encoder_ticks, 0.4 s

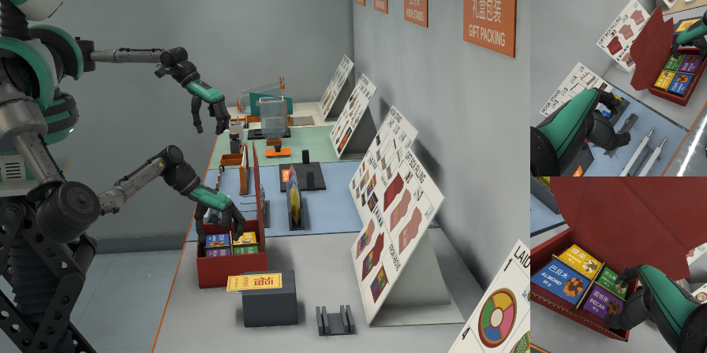R joints 26 31 -58 112 5 -80 62, 420 -63 104, 0 -1 -100, 100 -2 0, 63, tips 15 8 124, 24 85 126, 6 85 126, -10 40 66, -22 40 59. L joints 31 87 -33 123 83 -52 6, 417 281 293, -1 -1 -100, -87 50 0, 45, tips 15 -17 125, 24 -77 126, 7 -77 126, -10 -41 66, -21 -39 59. Torso joints 405. Base. Camera 426 -1728 697, 6 96 -26, 99 -8 -6
2341,2404,1389,3322,2104,1136,2758,63,15,8,124,24,85,126,6,85,126,-10,40,66,-22,40,59,2396,3037,1673,3453,2991,1453,2120,45,15,-17,125,24,-77,126,7,-77,126,-10,-41,66,-21,-39,59,405,0,0,2048

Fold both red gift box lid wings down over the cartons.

2328,2454,1427,3371,2147,1150,2754,51,15,14,124,24,79,126,6,78,126,-10,40,66,-21,39,60,2396,2980,1668,3400,2997,1442,2163,30,15,-25,125,24,-67,126,7,-69,126,-10,-40,65,-21,-39,59,405,0,0,2048
